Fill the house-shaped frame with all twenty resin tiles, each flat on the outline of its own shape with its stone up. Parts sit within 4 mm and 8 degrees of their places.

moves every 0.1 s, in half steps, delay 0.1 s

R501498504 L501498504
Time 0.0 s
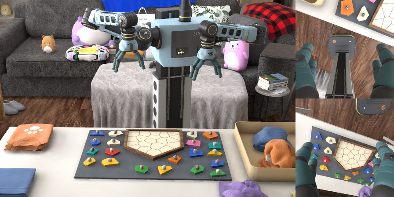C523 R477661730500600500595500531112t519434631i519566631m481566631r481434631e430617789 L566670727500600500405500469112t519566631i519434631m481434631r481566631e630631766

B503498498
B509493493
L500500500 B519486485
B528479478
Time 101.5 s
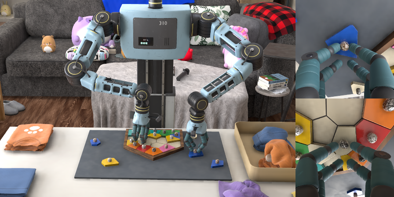C523 R491727679494600500473499404020t519481630i519518631m481512628r481489628e421656696 L551730664502600507404500530013t519514631i519485631m481488631r481513631e609636690

R475458501500480500500i500501500m500506502r500493502 L499454502500502500500t500490496i500515493m500512494r500488494
R449474503502460499500i500501500m500506502r500494502e452464501 L495438506500508500500t500490496i500515494m500509496r500491496
R423488500500442500500t500499501m500504502e434454511 L489436512500518500500t500490496
R398496499501420502500m500503501 L479446521500536500500
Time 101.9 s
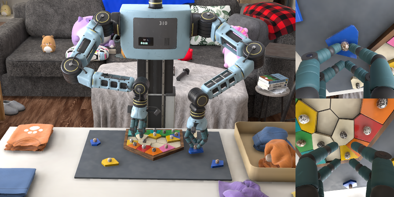C523 R487720679494600500483499401022t519481630i519519631m481517630r481483630e417652696 L551724664502600506405500531010t519513630i519487630m481494627r481506627e611633691

R381498500501406502500r500498501 L469462528499554498500
R373498500502398501500 L458478535499570498500
R371498500502394501500 L453490539499578498500
R375500501501392502500 L449496540500582500500
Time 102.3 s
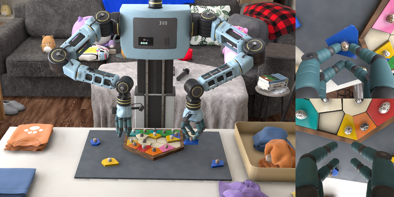C523 R469719679495600497533499405024t519480631i519520631m481520631r481480631e402642701 L547717668504600505417500555010t519513630i519487630m481494628r481506628e610631689

R378500505501394504500 L451500539500582500500
R391500505501402504500 L452508537500580500500e458504471
R406504507501414504500 L456516534501572502500e456504471
R430512504499436502500 L464524527501556502500
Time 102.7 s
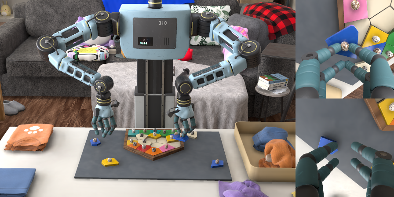C523 R448720679496600495581500441024t519480631i519520631m481520631r481480631e389632714 L539717674506600503451501587010t519513630i519487630m481494628r481506628e604631685

R453518503501456502500 L476524518501538502500
R476514503500476500500 L488518510500522500500
R490508503
hold
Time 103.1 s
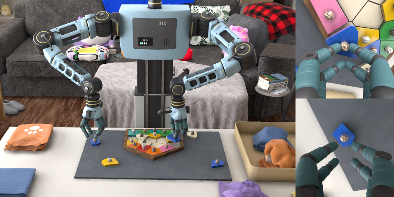C523 R438722679498600494595500469024t519480631i519520631m481520631r481480631e385629720 L533720677507600501477500597010t519513630i519487630m481494628r481506628e599633682

L501500504
hold
hold
hold
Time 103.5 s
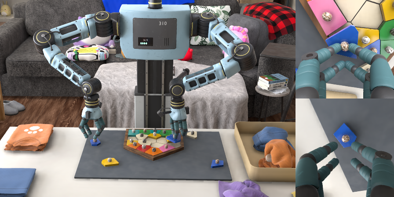C523 R438722679498600494595500470024t519480631i519520631m481520631r481480631e385628720 L533721677507600501478501598010t519513630i519487630m481494628r481506628e599633682

hold
R504498501 L504500501
hold
hold
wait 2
